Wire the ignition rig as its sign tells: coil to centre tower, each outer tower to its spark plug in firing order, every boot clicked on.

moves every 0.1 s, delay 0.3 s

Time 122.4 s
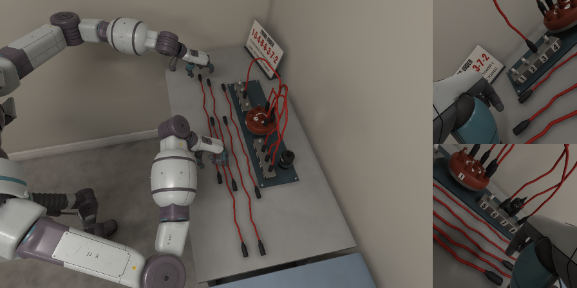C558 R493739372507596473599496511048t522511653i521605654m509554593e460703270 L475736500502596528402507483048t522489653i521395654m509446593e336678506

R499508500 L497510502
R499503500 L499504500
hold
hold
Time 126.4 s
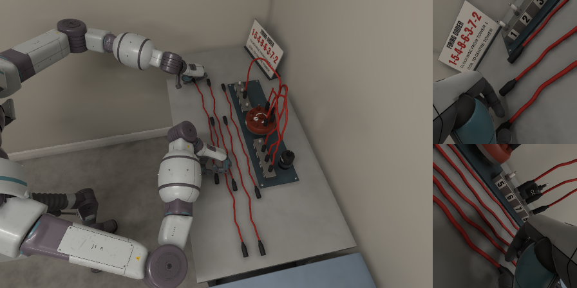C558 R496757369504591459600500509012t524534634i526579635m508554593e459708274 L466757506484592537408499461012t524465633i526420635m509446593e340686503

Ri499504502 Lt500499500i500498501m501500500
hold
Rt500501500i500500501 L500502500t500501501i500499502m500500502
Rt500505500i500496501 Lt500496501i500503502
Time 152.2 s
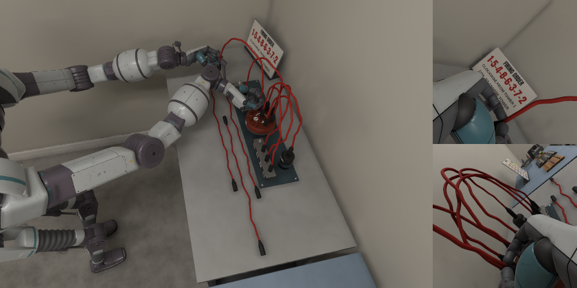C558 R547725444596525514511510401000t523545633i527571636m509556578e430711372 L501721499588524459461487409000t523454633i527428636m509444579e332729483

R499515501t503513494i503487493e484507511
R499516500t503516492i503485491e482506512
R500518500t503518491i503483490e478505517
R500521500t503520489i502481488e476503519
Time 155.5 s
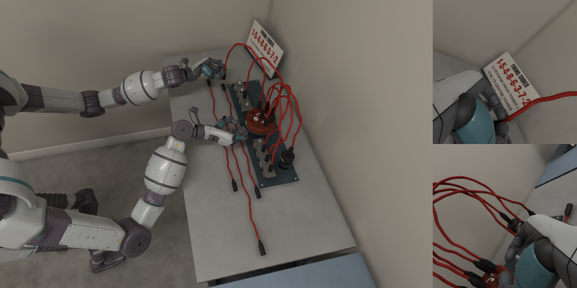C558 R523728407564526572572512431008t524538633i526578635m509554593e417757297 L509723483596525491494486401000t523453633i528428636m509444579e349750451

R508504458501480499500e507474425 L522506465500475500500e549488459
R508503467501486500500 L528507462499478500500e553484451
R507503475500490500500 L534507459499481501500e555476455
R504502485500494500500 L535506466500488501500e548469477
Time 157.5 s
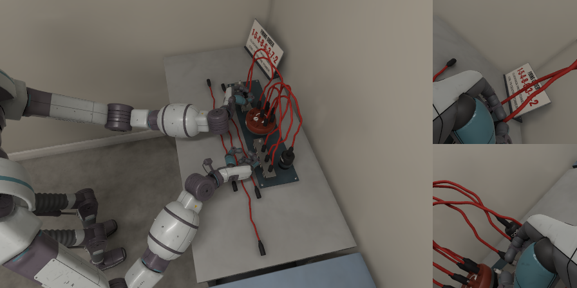C558 R526731383527525593594513469008t524538633i526578635m509554593e419744253 L535729458588525540545485412000t524453633i527428636m509444578e391732426

L503503501498500510500t501493497i501508496m500500501e508486508
L501506501t502492496i502509495
L500509501t502490495i502510495
L500507500t501494497i501507497
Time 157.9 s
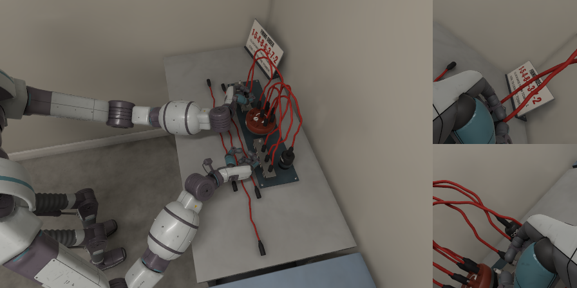C558 R526731383527525593594513469008t524538633i526578635m509554593e420744253 L536730458585535540546489412000t524453633i527428636m509444578e394728429

L500505500
hold
L500500500
hold
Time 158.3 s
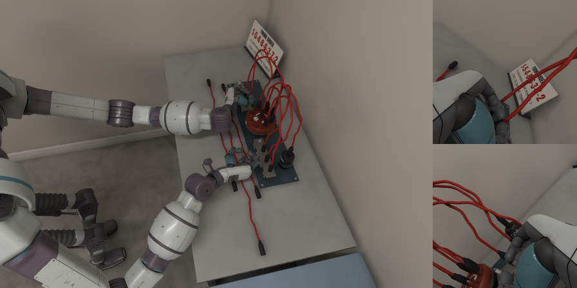C558 R526731383527525593594513469008t524538633i526578635m509554593e420744253 L536733459584537540546489412000t523453633i527428636m509444579e393728429

L500501499t502492497i502508496
L498506499t502489495i502511494
L497511498i502512494
L496514498t502487494i502513493
L495517498
L496521499t503485492i503515491
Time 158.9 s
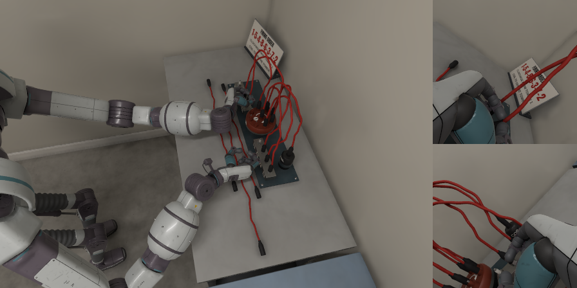C558 R526731383527525593594513469008t524538633i526578635m509554593e420744253 L536735458584537540546489412000t524453633i527428636m509444579e393729428

L498523499t503482490i504517489
L499521499t503480489i504520488
Lt503478487i505522486
L499518500t503476486i505523485
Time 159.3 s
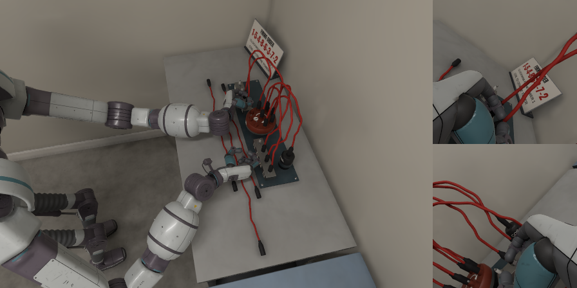C558 R525731382527525593594513469008t524538633i526578635m509554593e419744253 L534737458585535540546489412000t525453633i527428636m509444579e391731428

hold
hold
hold
hold
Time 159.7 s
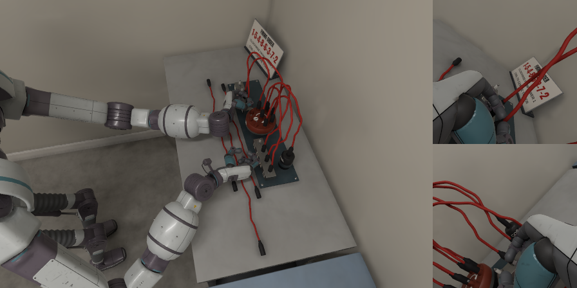C558 R525731382527525593594513469008t524538633i526578635m509554593e419744253 L534738458585535540546489412000t525453633i528429636m509444579e392731428

hold
hold
hold
hold
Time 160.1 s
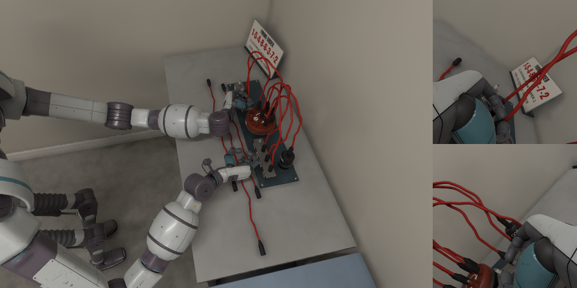C558 R525731382527525593594513469008t524538633i526578635m509554593e419744253 L534738458585535540546489412000t525453633i528429636m509444579e392731427

R501497498498498500500t500499500i500501500 L499512500t502478487i503521486m500500501
R500493496495496500500 L499508500t500490494i501510493m500501506
R499492492491492500500 L499503500t499504499i499497498m500501511
R497495490487488500500 L499499500t498509501i498492500m500499509e499499504
R497496489484486499500 L497499499t499510501i498491500m500500507
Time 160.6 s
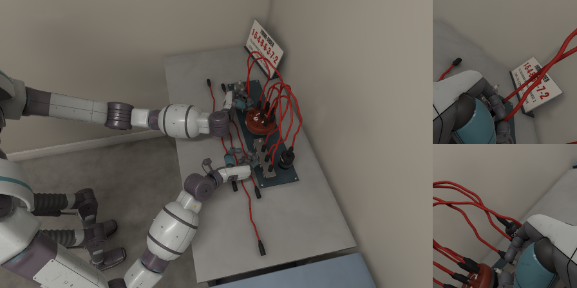C558 R525730382526526593595512470009t524537633i526579635m509554593e422741250 L534738458584536540546489412000t526453633i529429636m509444579e392731427

R497498489483486499500 L496496498m500501505
R497500490483486498500 L490495496t500502500i500499500m500501503
R497501491483486498500 L482493493i500501500
R497501492483486498500 L470490492
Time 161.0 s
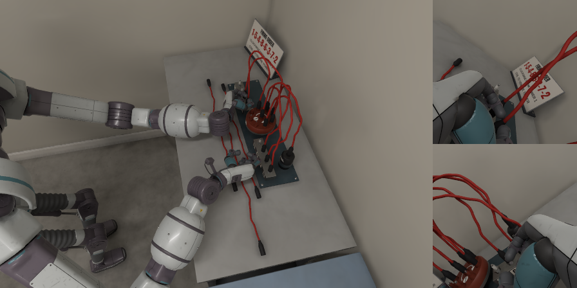C558 R523728378512543589598506484010t524537633i526579635m509554593e433721237 L534737458584537540546489412009t524462633i526420635m509445591e391731429

R497501492483487497500 L463488494501502501500e472519517
R497502493483488496500 L462488503504510506500e463517534
R496502494482489495500 L466490511507518511500e457511549
R496503495482490495500 L472493516510524514500e455503557
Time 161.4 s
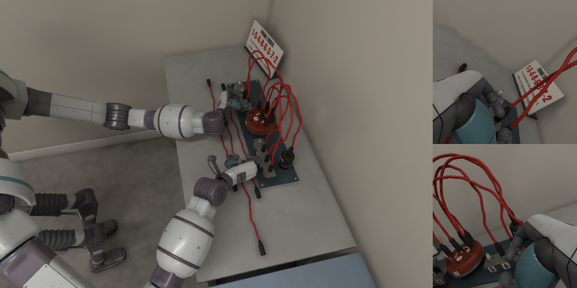C558 R522729374498563578600501502010t524537633i526579635m509554593e440705232 L525734454584537539546489412010t524463633i526420635m509446593e383737432

R496503495481490495500 L476496518511526515500e456495559
R496504495481492495500 L480497519511526515500e459487558
R496504495481493494500 L483497519512526515500e462481556
R495506496480495494500 L485497519513526515500e465474554
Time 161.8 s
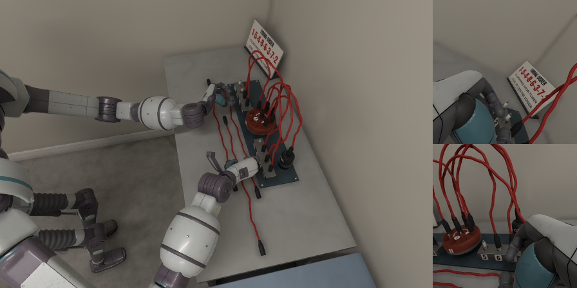C558 R520731371493578562599496515010t524537633i526579635m509554593e443699232 L513730457586545525527501404009t524463633i526421635m509446593e370740447

R496506496480496494500 L485498520513525515500e467469552
R496506496480498494500 L486499520514525515500e470465548
R495508496479500494500 L488499520515524514500e474462544
R495509497479502494500 L489500521516524515500
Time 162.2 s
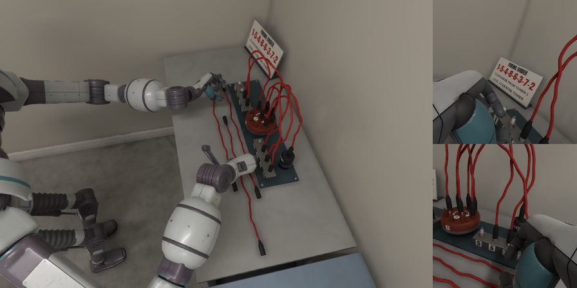C558 R518733367495592538596494527010t524537633i526579635m509554593e448695235 L505730463579561504489520403009t524463633i526421635m509446593e354733470

R496509498479503495500 L489501521516523516500
R496510497479504496500 L489501522517522516500
R496512498479505497500 L490503522518520516500
R497513498479505497500 L490504523518518517500e496460521
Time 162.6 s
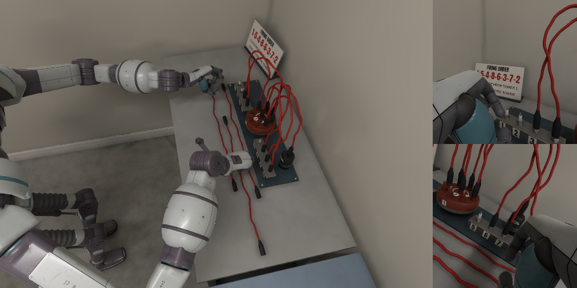C558 R517736365503599510595494530010t524537633i526579635m509554593e452695242 L499730471564577495453533418009t524463633i526421635m509446593e343718487

R498514499480506498500 L491505523519517518500e501460518
R498514500483506499500e512501531 L491507525519515520500e506463513
R498514500486505500500 L491510526520513521500e510469508
R500511500491503500500 L492513526519511522500
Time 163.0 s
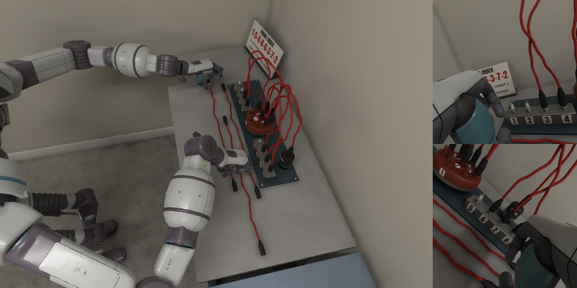C558 R515742362508597477597497524010t524537633i526579635m509554593e459696257 L493732481540592502422535448009t524463633i526421635m509446593e340699499

R500512500495501500500 L493518525518509522500
R500508500 L496520522515507520500
L498521517512505517500
L499519511509503513500
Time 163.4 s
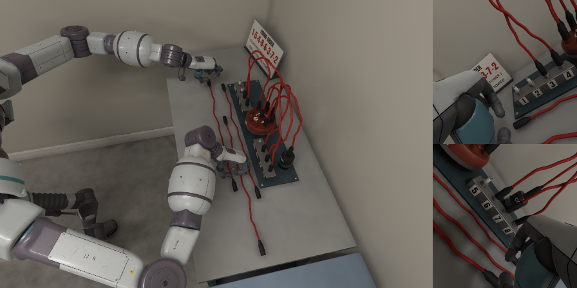C558 R515747361507592461598501519010t524537633i526579635m509554593e461697265 L488738492513596523406520472009t524463633i526421635m509446593e345688501

L500517505506502509500
L501510502503501505500
hold
hold
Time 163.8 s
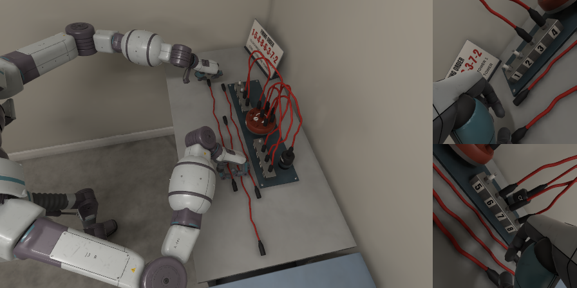C558 R515748361507591460598501519010t524537633i526579635m509554593e461698265 L486745499495593537402503480009t524463633i526421635m509446593e351687499

hold
R499510499 L500511500e500501499
R498521498500501500500 L500522500e500506498
R498526499 L500527500e500510497
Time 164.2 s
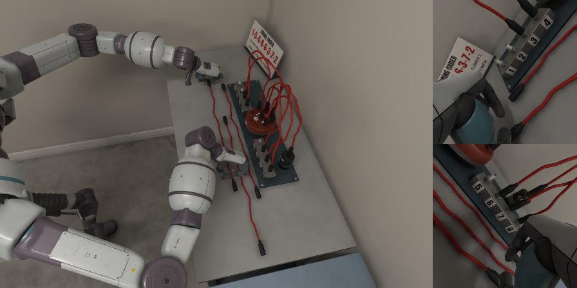C558 R515748361507591460598501519010t524537633i526579635m509554593e461698265 L486748500492591540402499481009t524463633i526421635m509446593e353687498

R500523500 L500524500e500510497
R500516500 L500517500
R499512500 L500512499
R500506500 L500506499
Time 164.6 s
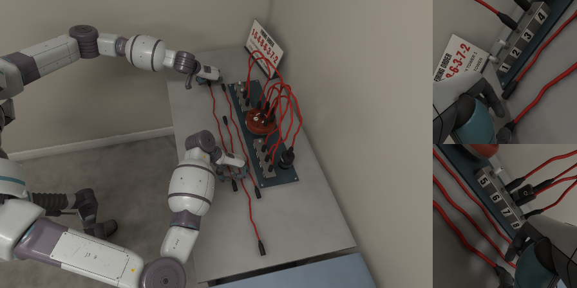C558 R514756360507591460598501518010t524537633i526579635m509554593e460701265 L486756500492592539402499481009t524463633i526421635m509446593e353690497

hold
Ri500500501
hold
Rt500502500i500499501 Lt500499500i500501500
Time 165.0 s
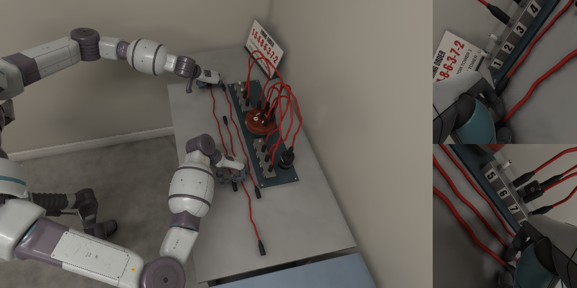C558 R514759360507591460598500518010t524537633i526579635m509554593e459702265 L486759500492591540402500481009t524463633i526421635m509446593e354691496

Rt500505500i500496500 Lt500496501i500504501
Lt500496500
Ri500495500 Lt500496500i500504501
Rt500502500 Lt500497500i501505500
Rt500502500i500495500 Li501505500
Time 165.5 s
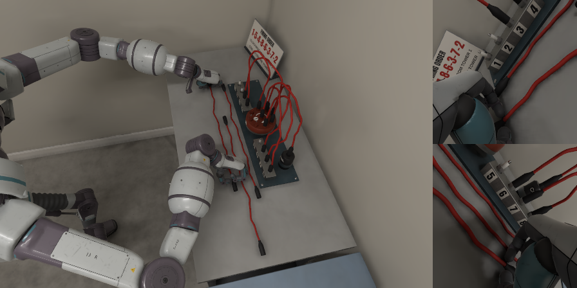C558 R514759360507591460598500518006t524540633i526578635m509554593e459702265 L486759500492592540402500481006t524461633i526422635m509446593e354691496

Rt500503500 Lt500497500i501505500
Rt501503500i501495500 Lt500497500i500502501
Rt501503500i501495500 Lt500497498i500503498m500500499
Rt501503498i501495498m500500499 Lt502488493i502512493m500500497
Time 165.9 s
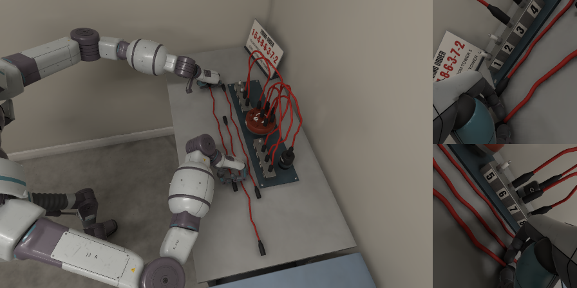C558 R515759360507591460598500518002t524543633i527575635m509554593e459702265 L486759500492592539402500481000t524457634i527427635m509446593e354691496

Rt502514493i503486493m500500496 Lt503479487i504520487m500501496
Rt503522487i504479487 Lt504478487i505521487m500500496
Rt504524486i505477485m500500496 Lt503478488i504521487m500500496
Rm500500496 Lm500500496
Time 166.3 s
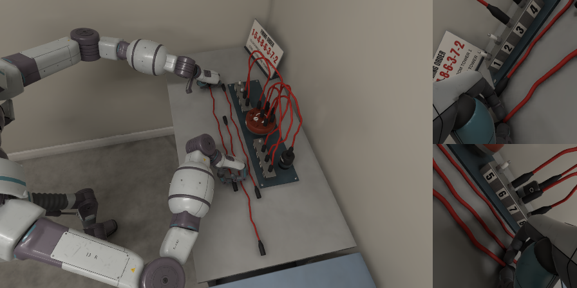C558 R515759360507591460598500518000t524545633i527573635m509555592e459702265 L486760499492592539402500481000t524455632i527430634m509446590e354691496

Rt504522487m500500496 Lm500500496
Rm500500496 Lm500500496
Rm500500496
Rt504520488i505479487m500500496 L500501500500500500500t503480489i503520488m500500496
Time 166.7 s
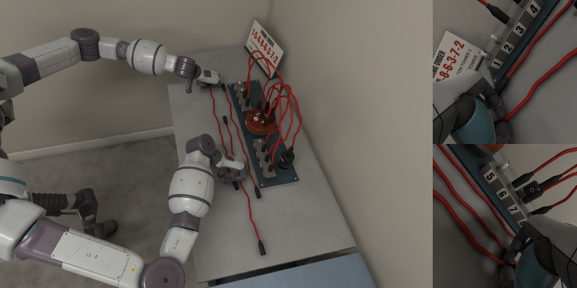C558 R515759360507592460598500518000t524547632i527572635m509555587e459702265 L486760500492592539402500481000t524454632i528430634m509446586e354691496

R499497499503499500500t503518490i504481489m500500496 L500496501497501497500t503482491i503518490
R499490499508498500500t503516491i504482490 L500490501492502494500t502484492i502517491m500499497
R500480500514497500500t503515492i503484491m500501498 L499481503487503490500t502485493i502516492
R501472501518496500500t503513494i503486493m500501498 L500474505483504486500i502515492m500499499
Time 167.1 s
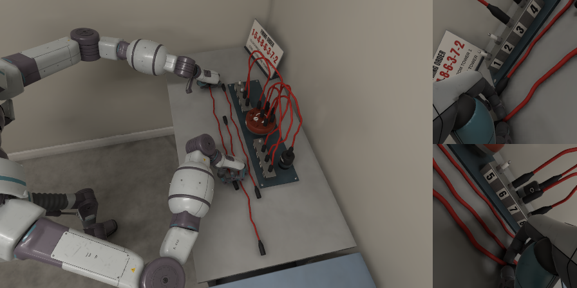C558 R515759360508592461598500518000t524547632i527572635m509555582e459702265 L486760499492592539402500481000t524454632i528430634m509446581e354691496

R502470502521495499500t503514493i503485492e489488464 L500472507481505484500t503486493
R503472504521495498500t503513493e488488465 L501474508480505484500t503486493i500514492
R504475506521495498500t502513493 L503477508480504484500
R504477508522495498500 L504478508480502483500
